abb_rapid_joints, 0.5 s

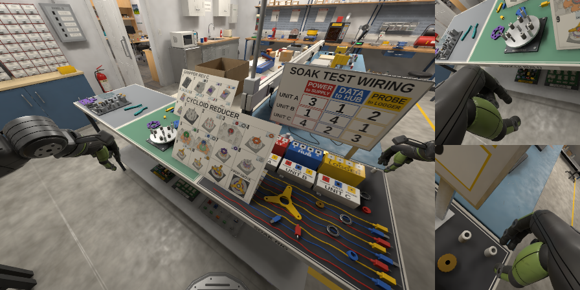R joints 87 73 -97 48 96 -45 1, 501 -698 936, -1 0 -100, 89 -45 -1, 28, tips 15 25 125, 24 68 126, 6 68 125, -10 40 66, -22 39 59. L joints 84 82 -74 126 66 -75 53, 432 344 1032, 1 0 -100, -99 -13 -1, 12, tips 15 -28 125, 15 -66 126, 6 -44 74, -10 -40 66, -21 -39 59. Torso joints 423. Base. Head 0 41. Camera 106 -1 1399, 75 0 -66, 0 -100 0
T_ROB_R: MoveAbsJ [86.9,73.3,-97.3,47.5,95.5,-45.3,0.7], vmax, fine, tool0;
T_ROB_R: g_MoveTo 28.2;
T_ROB_R: Set_thumb [14.7,25.0,124.7];
T_ROB_R: Set_index [23.6,67.9,125.6];
T_ROB_R: Set_middle [6.0,68.5,125.2];
T_ROB_R: Set_ring [-9.7,40.1,65.7];
T_ROB_R: Set_little [-21.7,39.2,59.0];
T_ROB_L: MoveAbsJ [84.4,82.5,-74.3,125.8,66.0,-75.0,53.1], vmax, fine, tool0;
T_ROB_L: g_MoveTo 11.5;
T_ROB_L: Set_thumb [15.2,-28.2,124.6];
T_ROB_L: Set_index [15.0,-65.6,125.8];
T_ROB_L: Set_middle [6.1,-43.8,73.9];
T_ROB_L: Set_ring [-9.8,-40.2,65.8];
T_ROB_L: Set_little [-21.5,-38.9,59.5];
Set_torso [422.6];
Set_base [0.0,0.0,0.0];
Set_head [0.1,41.3];

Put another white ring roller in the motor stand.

T_ROB_R: MoveAbsJ [80.8,69.5,-95.4,42.1,101.6,-41.9,-6.5], vmax, fine, tool0;
T_ROB_R: g_MoveTo 27.9;
T_ROB_R: Set_thumb [14.8,25.0,124.7];
T_ROB_R: Set_index [23.6,68.3,125.6];
T_ROB_R: Set_middle [5.9,68.5,125.2];
T_ROB_R: Set_ring [-9.8,40.2,65.8];
T_ROB_R: Set_little [-21.5,39.2,59.1];
T_ROB_L: g_MoveTo 11.3;
T_ROB_L: Set_thumb [15.1,-27.9,124.6];
T_ROB_L: Set_index [14.8,-65.4,125.8];
T_ROB_L: Set_middle [5.9,-44.2,73.4];
T_ROB_L: Set_ring [-9.8,-40.2,65.9];
T_ROB_L: Set_little [-21.3,-39.1,59.3];
Set_head [0.2,41.3];
